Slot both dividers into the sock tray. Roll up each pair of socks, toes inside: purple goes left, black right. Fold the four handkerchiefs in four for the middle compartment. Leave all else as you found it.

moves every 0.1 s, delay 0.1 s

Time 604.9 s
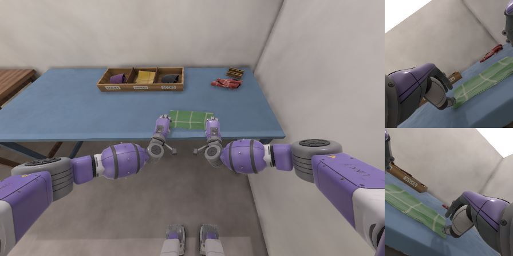C554 R522636354503577564502436577025t515527624i521567625m504567625r487568622e580575282 L468637356506572569494569428025t515473624i521434625m504433625r487432622e410579271 E500554

R491488501490489499500t500498500i500502500m500502500r500502500 L495493485502499500500t500502500i500498500m500498500
R490488502490488499500t500493500i500507500m500507500r500507500 L496493484503499499500t500503500i500497500m500498500r500498500
R490489503490488500500t500497500i500502500m500502500r500502500 L495493485503499500500i500499500
R490491505491489499500t500493500i500507500m500507500r500507500 L496495486502499500500t500501500
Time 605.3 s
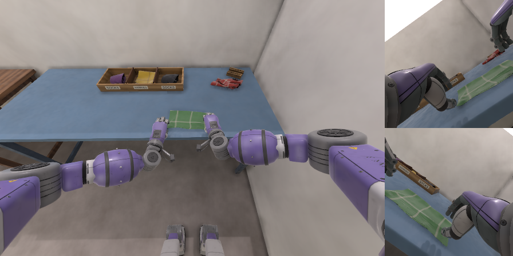C554 R517631354493586551487448585036t515521624i521573625m504573625r487573622e585567285 L466633349505569572495572431030t515476624i521430625m504431625r487430622e405579267 E500554

R490493507491490498500t500498500i500502500m500502500r500502500e501480512 L497496487502499500500
R490496509492491498500t500493500i500506500m500507500r500507500e496482513 L498497489502499500500
R489498512493491498500t500498500i500502500m500502500r500502500 L498499491501499500500
R489500512493491497500t500493500i500507500m500506500r500507500 L498500492501499500500
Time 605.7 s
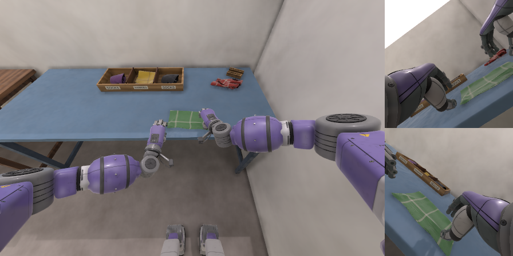C554 R512630358490591539473459587047t515516624i521578625m504579625r487579622e584559290 L464632345504568573496574432031t515476624i521431625m504431625r487430622e404579264 E500554

R490500513493491496500t500498500i500502500m500501500r500502500 L499500491501499500500
R489500513493491496500t500493500i500506500m500506500r500506500 L499499491501499500500
R490501513493492497500t500498500i500501500m500502500r500501500 L499499491501499500500
R490500513493492497500t500493500i500506500m500507500r500506500 L498499492
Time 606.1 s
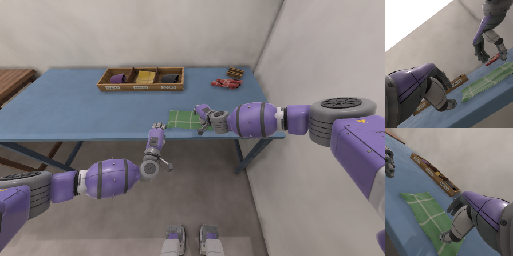C554 R508630362490595529461469587056t515511624i522583625m504583625r487583622e580554295 L464632341503567574497575433031t515476624i521431625m504431625r487430622e403579262 E500554

R489500512493491497500t501498500i499502500m500502500r500502500 L499500491501499500500
R489500512494491497500t501493500i499507500m500506500r500507500 L499500491
R489500513494491496500t500498500i500502500m500502500r500502500 L499500491501499500500e498499499
R489500513493491496500t500493500i500507500m500507500r500507500 L498499492
